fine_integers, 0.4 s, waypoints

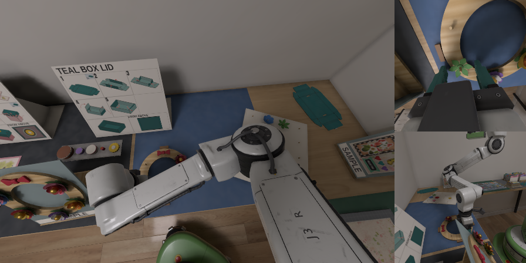R 410 413 24, 0 0 -100, 58 -82 0, 67. Base. Head 29 66. Camera 495 224 575, 36 20 -91, 48 -88 0
41014,41281,2420,-29925,-9528,26,6667,0,0,0,4977,11484

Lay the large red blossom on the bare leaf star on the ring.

42426,40120,4979,-29874,-9663,13,6367,1,-10,-1,4973,11483
